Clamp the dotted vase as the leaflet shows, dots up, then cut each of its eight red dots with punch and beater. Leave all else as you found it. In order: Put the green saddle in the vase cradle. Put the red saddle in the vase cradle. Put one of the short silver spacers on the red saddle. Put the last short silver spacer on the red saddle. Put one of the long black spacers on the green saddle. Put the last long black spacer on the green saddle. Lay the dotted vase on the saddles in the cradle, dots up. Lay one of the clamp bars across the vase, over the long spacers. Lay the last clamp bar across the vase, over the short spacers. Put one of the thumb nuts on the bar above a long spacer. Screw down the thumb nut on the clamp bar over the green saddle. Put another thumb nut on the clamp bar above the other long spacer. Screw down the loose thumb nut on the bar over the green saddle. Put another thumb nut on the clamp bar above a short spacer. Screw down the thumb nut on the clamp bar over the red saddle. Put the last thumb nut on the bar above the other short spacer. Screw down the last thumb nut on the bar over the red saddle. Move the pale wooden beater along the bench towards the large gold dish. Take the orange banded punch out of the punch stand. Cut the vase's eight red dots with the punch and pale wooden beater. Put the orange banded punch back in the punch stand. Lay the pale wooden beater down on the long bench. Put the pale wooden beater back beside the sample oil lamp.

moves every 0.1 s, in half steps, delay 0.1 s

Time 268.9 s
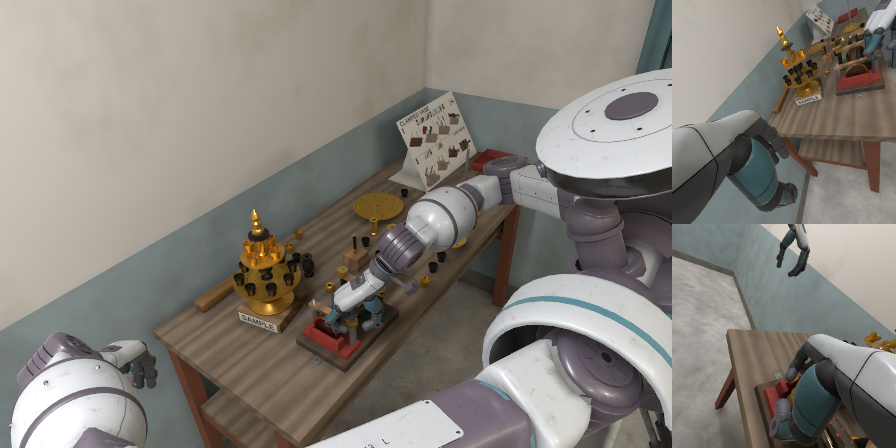C534 R498721456499600500401499490018t525531633i525585635m509554593e607669540 L389697400500600500501500400043t521474653i530411655m505410655e460619293

R488500578
R465502567e506480508
R458502513i500494499
R463500467i500499500
R495500454
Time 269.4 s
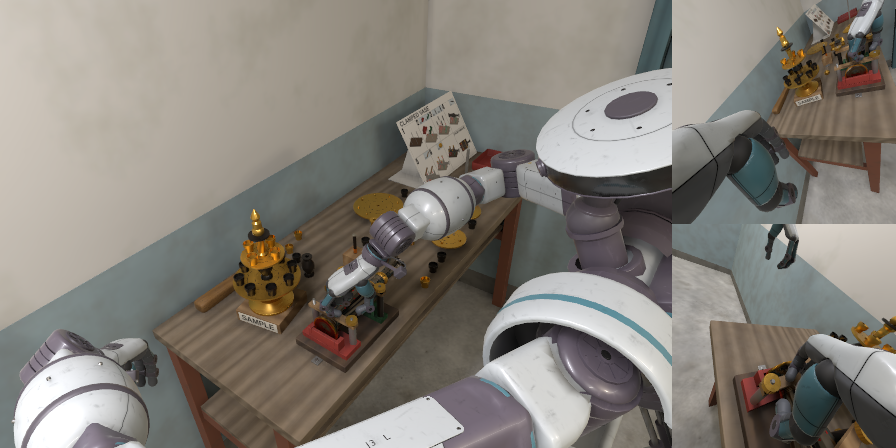C534 R492721468500600500401500490019t525531633i525585635m509554593e611666542 L390697401500600500501500400043t521474653i530411655m505410655e460619293

R525498467
R528498481
hold
hold
R498502500
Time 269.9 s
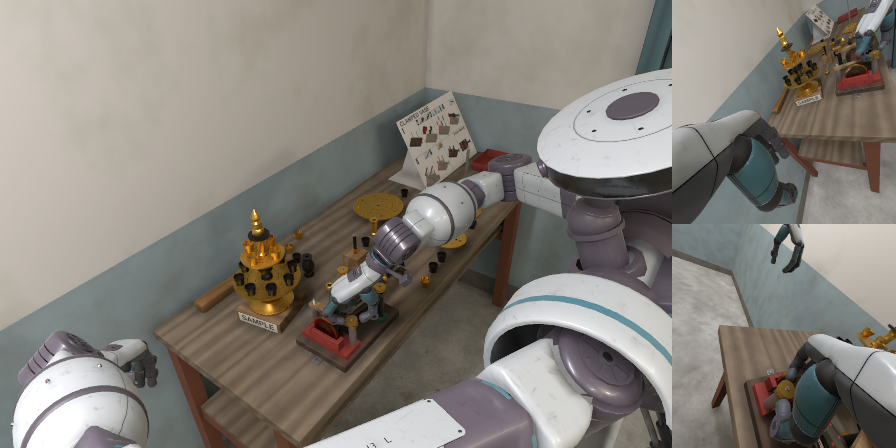C534 R495720462499600500401499490019t524530633i525585635m509554593e609668541 L390697400500600500501500400043t521474653i530411655m505410655e460619293

hold
hold
R502500500
R502500500
hold
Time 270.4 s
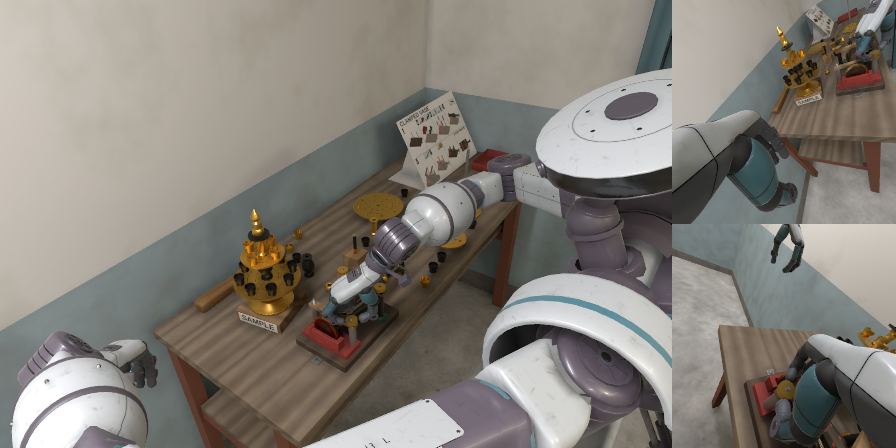C534 R495721462500600500401500490019t524531633i525585635m509554593e609668541 L390697400500600500501500400043t521474653i530411655m505410655e460619293

hold
R513500476
R527500459e496504498
R524500499
R509498556
R486500574
